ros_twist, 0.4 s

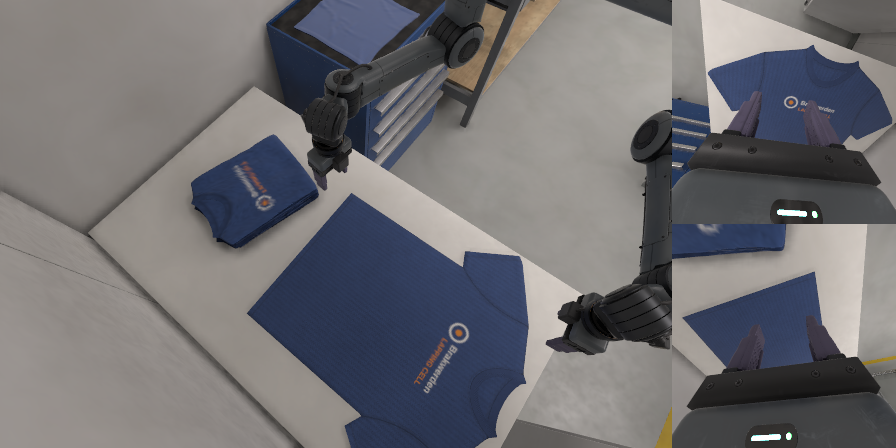R 398 -311 269, 0 0 -100, -99 11 0, 60. L 394 290 264, 0 0 -100, 99 11 0, 60. Base. Camera 731 19 1029, -28 -29 -91, -63 78 -5

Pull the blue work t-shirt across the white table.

right_twist: {linear: {x: -0.007, y: 0.008, z: -0.006}, angular: {x: 0.00, y: 0.00, z: 0.24}}
right_gripper: {position: 0.060}
left_twist: {linear: {x: 0.000, y: 0.045, z: 0.007}, angular: {x: -0.01, y: 0.00, z: -0.24}}
left_gripper: {position: 0.060}
cmd_vel: {linear: {x: 0.000, y: 0.000}, angular: {z: 0.000}}
